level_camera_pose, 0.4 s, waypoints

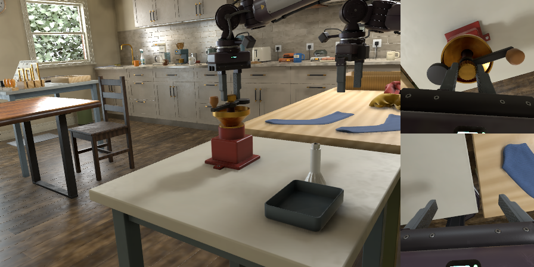R 434 131 1010, 0 100 0, 70 0 72, 110. L 78 133 957, 0 100 0, -89 0 -45, 31. Base. Camera 1127, -1 24 97, 100 6 0
R609533503500600500570500572110 L519533489500600500411500455031 B500500500

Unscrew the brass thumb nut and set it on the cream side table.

R609532502500600500570500572110 L520533489500600500415500448021
